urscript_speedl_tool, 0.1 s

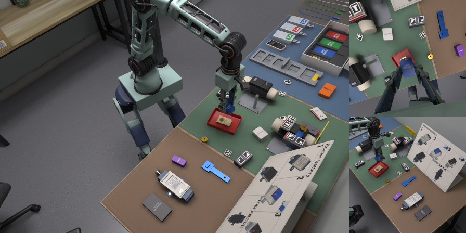R 141 798 687, 1 100 0, -71 1 -71, 39. Base. Camera 954, -7 78 62, 100 9 0

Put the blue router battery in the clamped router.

speedl(in_tool([0.025, 0.237, 0.035, 0.00, 0.00, 0.00]), a=5)
rq_move(199)
set_base([0.000, 0.000, 0.00])
